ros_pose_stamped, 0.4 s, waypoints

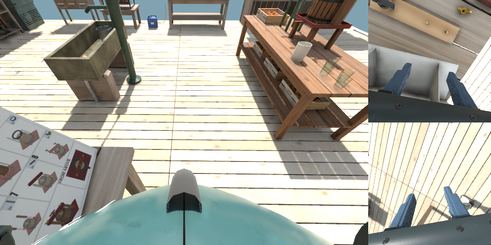R 337 -460 305, 35 0 -94, -77 -57 -28, 52. L 271 557 198, -2 0 -100, 99 16 -2, 66. Base. Head 0 49. Camera 108 0 542, 66 0 -75, 0 -100 0
right_pose: {position: {x: 0.3367, y: -0.4603, z: 0.3047}, orientation: {x: -0.872, y: 0.456, z: -0.156, w: 0.081}}
right_gripper: {position: 0.0521}
left_pose: {position: {x: 0.2706, y: 0.5567, z: 0.1982}, orientation: {x: -0.647, y: -0.763, z: 0.005, w: 0.006}}
left_gripper: {position: 0.0663}
base: {forward: 0.0000, left: 0.0000, turn_left: 0.000}
head: {pan: 0.000, tilt: 0.848}

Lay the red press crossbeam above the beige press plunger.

left_pose: {position: {x: 0.2720, y: 0.5820, z: 0.1870}, orientation: {x: -0.422, y: -0.906, z: 0.020, w: 0.014}}
base: {forward: 0.0001, left: 0.0000, turn_left: 0.000}
